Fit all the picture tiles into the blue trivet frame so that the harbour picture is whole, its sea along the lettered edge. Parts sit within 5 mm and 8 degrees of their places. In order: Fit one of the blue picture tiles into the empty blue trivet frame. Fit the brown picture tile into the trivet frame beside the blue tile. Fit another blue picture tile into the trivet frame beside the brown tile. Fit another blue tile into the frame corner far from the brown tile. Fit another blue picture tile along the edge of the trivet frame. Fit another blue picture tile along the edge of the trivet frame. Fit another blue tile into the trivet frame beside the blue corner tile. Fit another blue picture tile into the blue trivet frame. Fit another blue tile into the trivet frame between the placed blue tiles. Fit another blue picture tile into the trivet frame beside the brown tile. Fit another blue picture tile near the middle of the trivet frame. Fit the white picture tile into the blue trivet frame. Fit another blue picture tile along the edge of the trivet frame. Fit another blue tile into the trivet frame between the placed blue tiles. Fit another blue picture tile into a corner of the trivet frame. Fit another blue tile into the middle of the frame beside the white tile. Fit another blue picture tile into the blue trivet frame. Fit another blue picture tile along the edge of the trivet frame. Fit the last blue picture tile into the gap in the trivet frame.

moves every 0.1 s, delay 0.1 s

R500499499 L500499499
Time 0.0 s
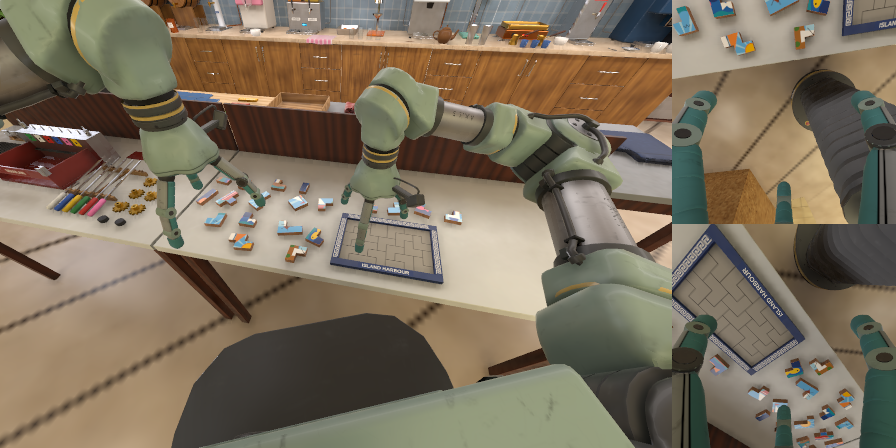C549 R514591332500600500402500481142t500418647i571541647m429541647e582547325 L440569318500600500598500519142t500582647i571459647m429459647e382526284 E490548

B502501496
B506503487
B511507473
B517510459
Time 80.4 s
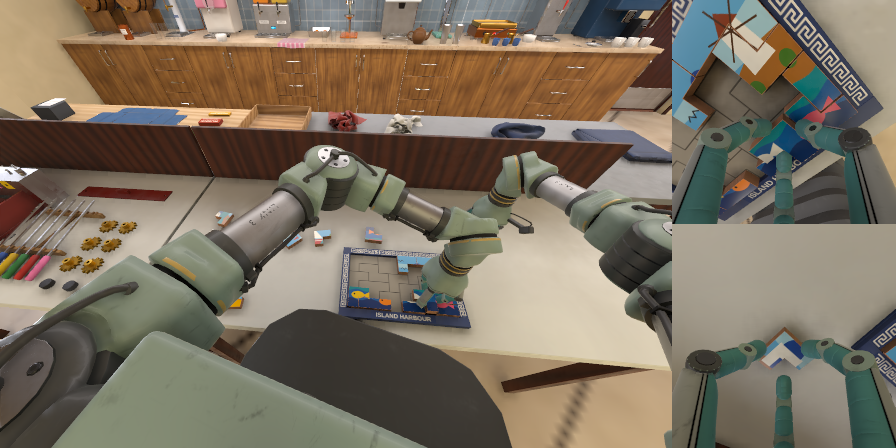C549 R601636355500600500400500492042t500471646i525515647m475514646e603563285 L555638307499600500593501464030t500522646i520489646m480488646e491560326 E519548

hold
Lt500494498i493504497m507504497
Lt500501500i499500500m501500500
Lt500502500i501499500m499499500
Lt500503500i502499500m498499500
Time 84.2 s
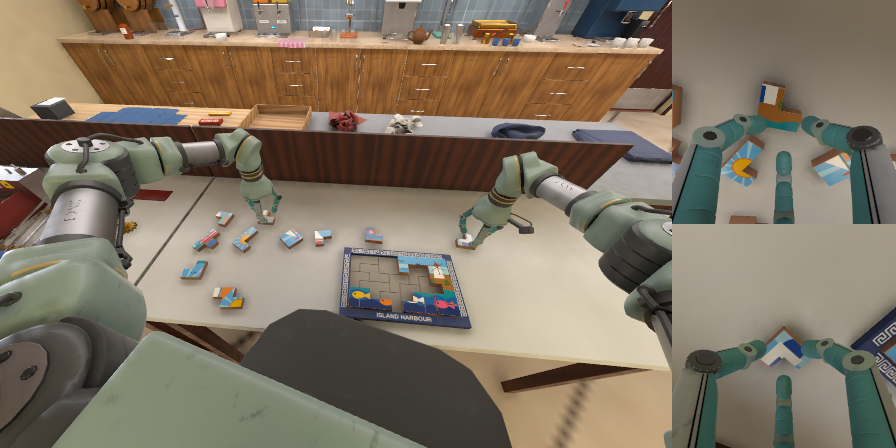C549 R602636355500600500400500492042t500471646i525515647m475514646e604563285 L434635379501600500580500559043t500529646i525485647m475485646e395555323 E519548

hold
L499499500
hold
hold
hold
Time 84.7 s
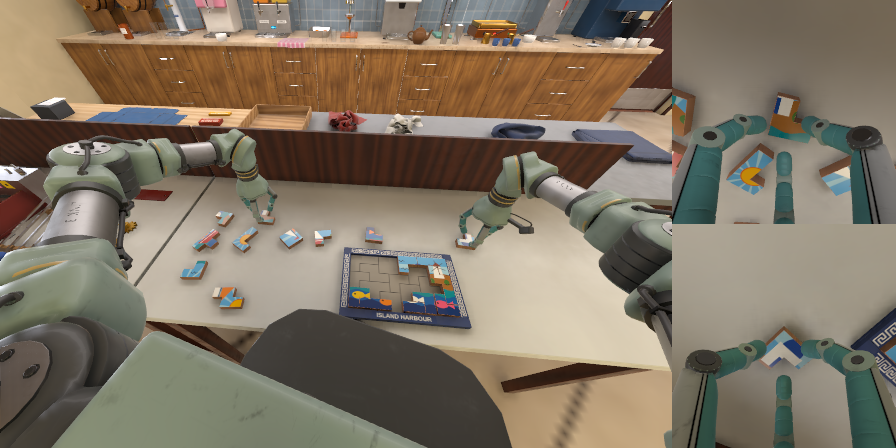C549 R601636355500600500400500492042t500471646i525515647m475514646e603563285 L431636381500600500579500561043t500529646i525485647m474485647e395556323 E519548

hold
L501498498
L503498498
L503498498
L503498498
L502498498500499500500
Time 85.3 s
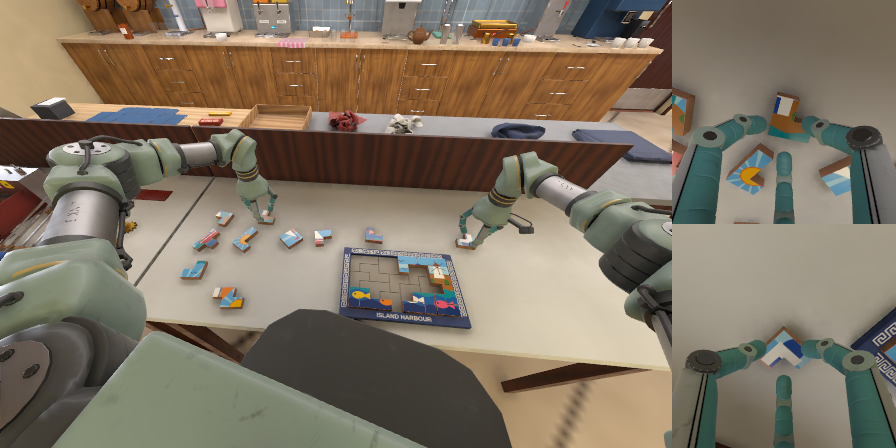C549 R602636355500600500400500492042t500471646i525515647m475514646e603563285 L432636381500600500579500561043t500529646i525485647m474485647e395556323 E519548

hold
hold
L499502498
L499506498
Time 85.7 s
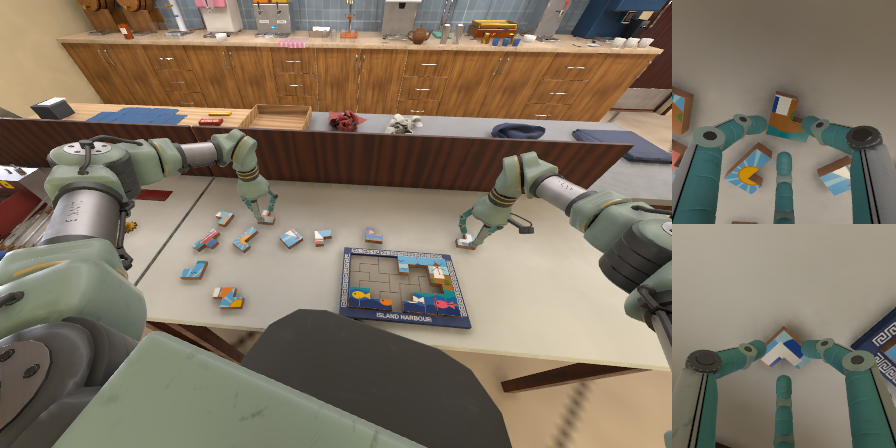C549 R601636355500600500400500492042t500471646i525515647m475514646e603563285 L432636380500600500579500562043t500529646i525485647m474485647e395556323 E519548

L499510498
L500511499
L500510499
L500508499
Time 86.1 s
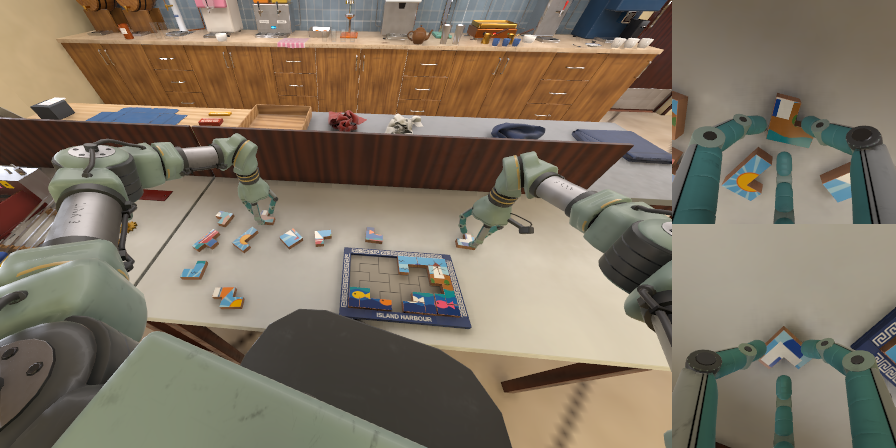C549 R601636355500600500400500492042t500471646i525515647m475514646e603563285 L432640380500600500579500562043t500529646i525485647m474485647e396558323 E519548

L501505498
L501503498
hold
hold
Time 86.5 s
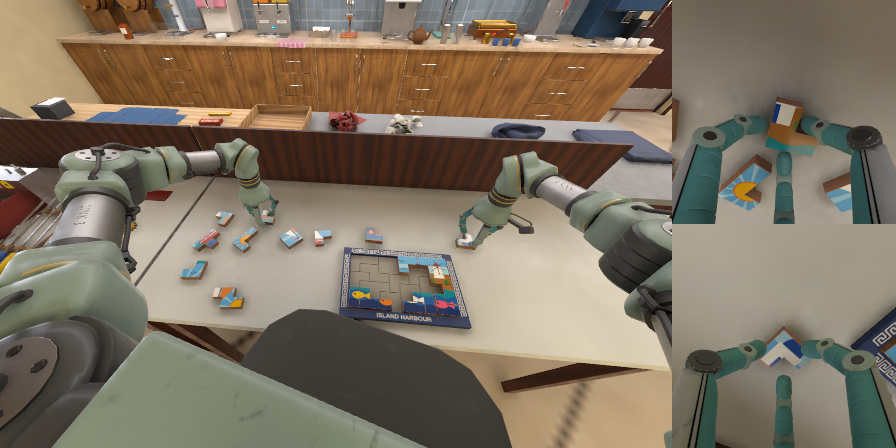C549 R601636355500600500400500492042t500471646i525515647m475514646e603563285 L432642380500600500579500562043t500529646i525485647m474485647e396560323 E519548

hold
Lt500496500i496502500m504502500
Lt500495500
Li496503500m504502500
Lt500495500i496503500m504502500
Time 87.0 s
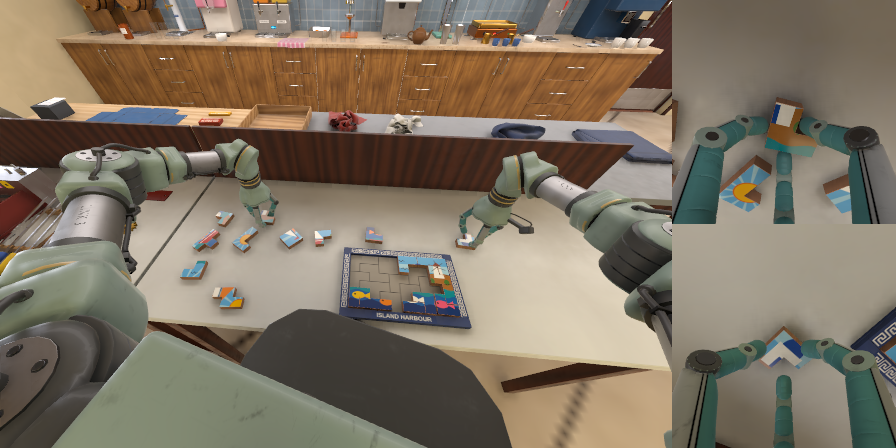C549 R601636355500600500400500492042t500471646i525515647m475514646e603563285 L432643380500600500579500562037t500526646i523487647m476487647e396560323 E519548

Lt500495500i495503500m504502500
Lt500499499i498501499m501501499
Lt500496498i493504497m507504497
Lt500491496i487508494m513507494
L500497499t500488495i485509492m516508493
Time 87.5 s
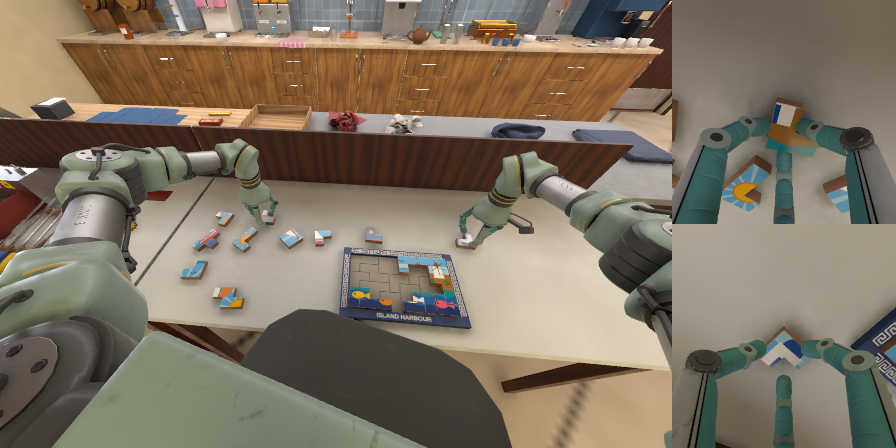C549 R601636355500600500400500492042t500471646i525515647m475514646e603563285 L431643380500600500579500562032t500524646i521488647m479488646e396560323 E519548

L500492499
L501486498m514508494
L503479497
L509475494
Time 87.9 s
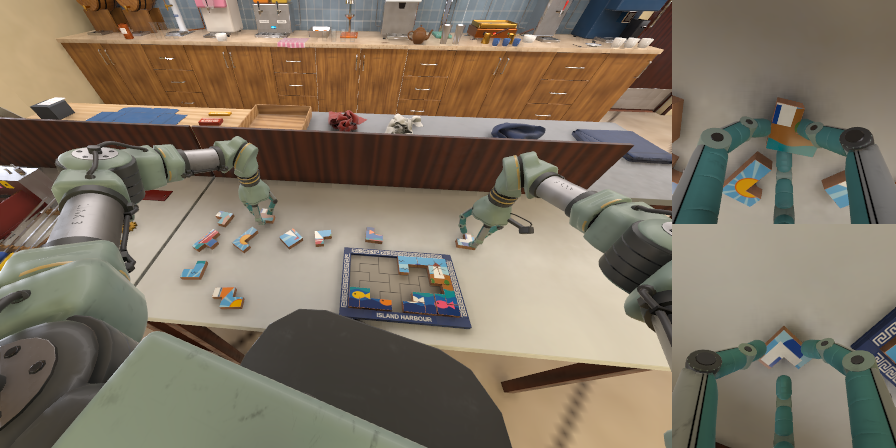C549 R601636355500600500400500492042t500471646i525515647m475514646e603563285 L432640380500600500579500562030t500523646i520489646m480489646e396559323 E519548

L529477484
L552483472
L570490463
L576495460
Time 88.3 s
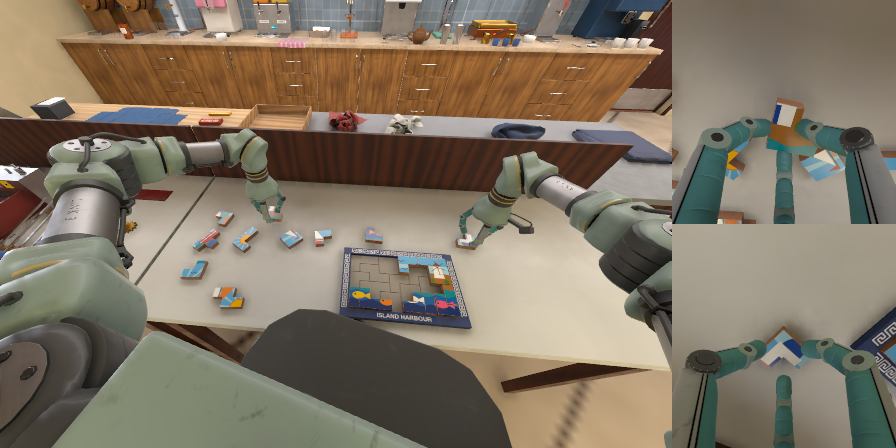C549 R602636355500600500400500492042t500471646i525515647m475514646e604563285 L444633374500600500579500562030t500523646i520489646m480489646e396555323 E519548

L577498459500499500500
L577498459
L577498459
L577498459499499500500
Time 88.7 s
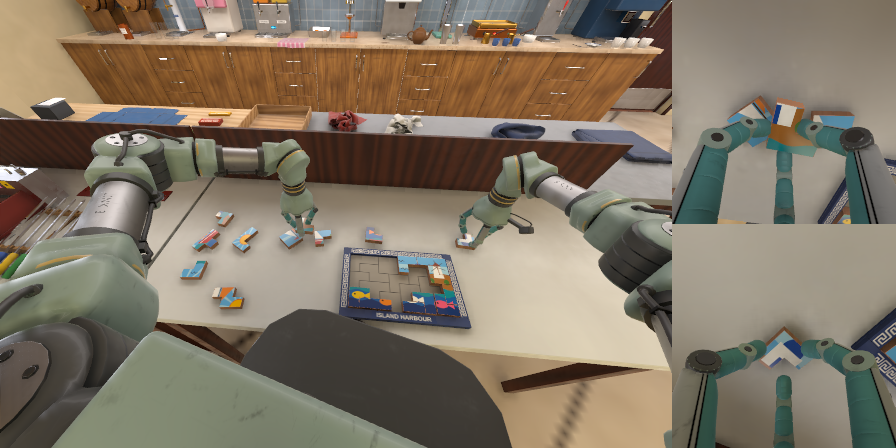C549 R601636355500600500400500492042t500471646i525515647m475514646e603563285 L471633360500600500578500562030t500523646i520489646m480489646e407556330 E519548

L577499459e562506518
L578498458500499500500e566505515
L577498459e571506511
L577499458500499500500i487509493m514507493e574507506
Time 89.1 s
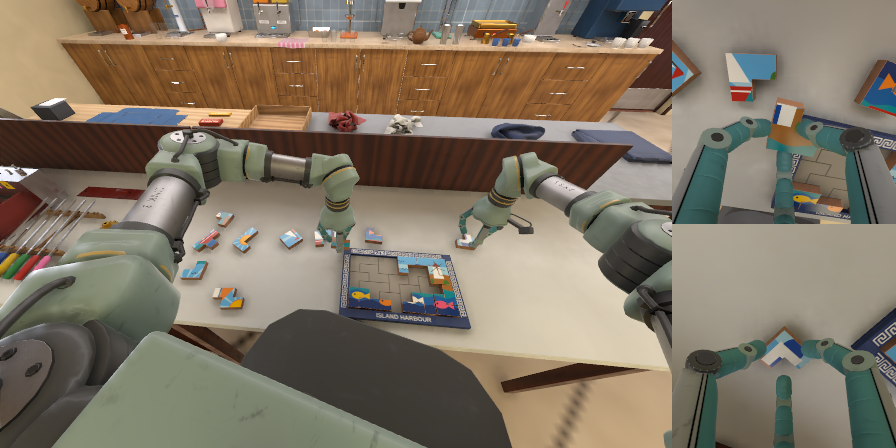C549 R601636355500600500400500492042t500471646i525515647m475514646e603563285 L499633346500600500578500563030t500523646i520489646m480489646e428558336 E519548

L576499459e577509500
L577498459500499499500
L576499459
L575500460500499499500
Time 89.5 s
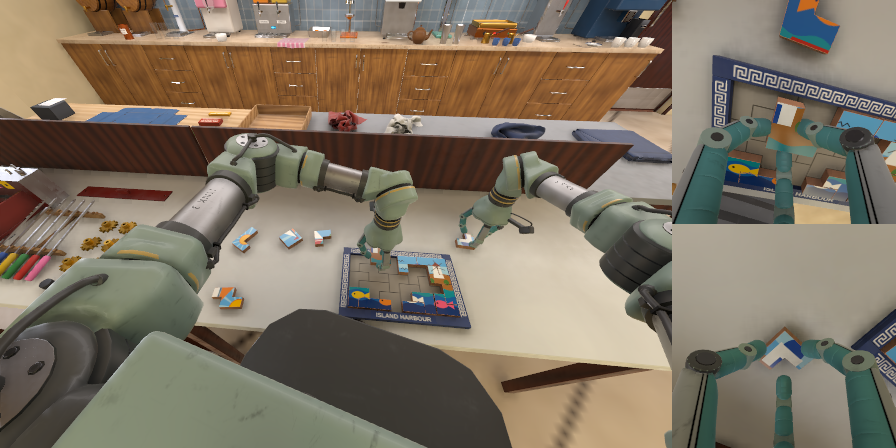C549 R601636355500600500400500492042t500471646i525515647m475514646e603563285 L527633331499600500577500564030t500523646i520489646m480489646e455560337 E519548

L571502462
L563503466
L545504475
L526503484
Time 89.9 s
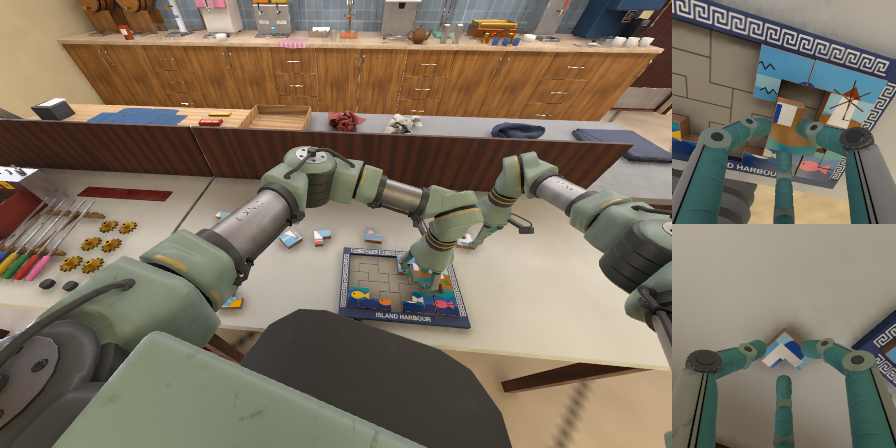C549 R601636355500600500400500492042t500471646i525515647m475514646e603563285 L553634318499600500577501564030t500523646i520489646m480489646e482563330 E519548

L510502493
Lm513508494
hold
hold
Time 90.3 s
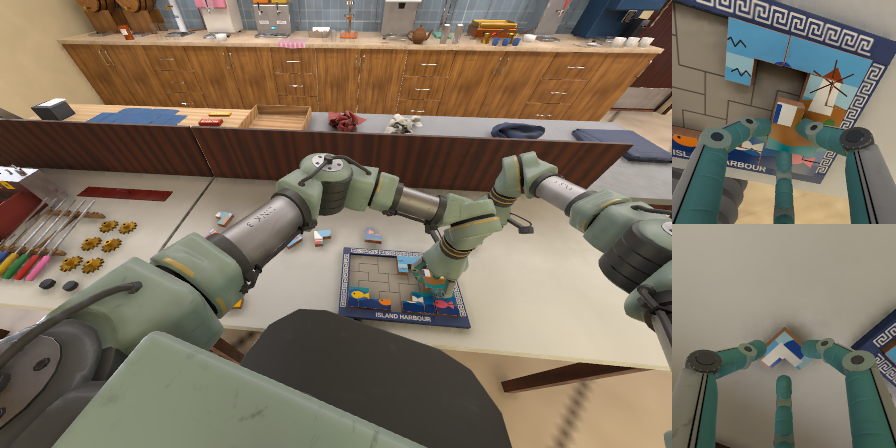C549 R601636355500600500400500492042t500471646i525515647m475514646e603563285 L557635316500600500577500564030t500523646i520489646m480489646e489564326 E519548

hold
hold
hold
L497498500
hold
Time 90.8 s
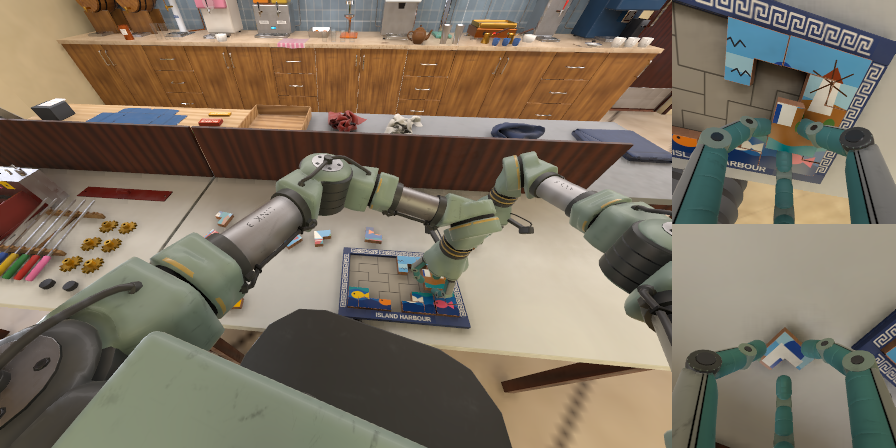C549 R601636355500600500400500492042t500471646i525515647m475514646e603563285 L557635316500600500577500564030t500523646i520489646m480489646e489564326 E519548

L497499500
L498499500
hold
hold
L498500499501500499500
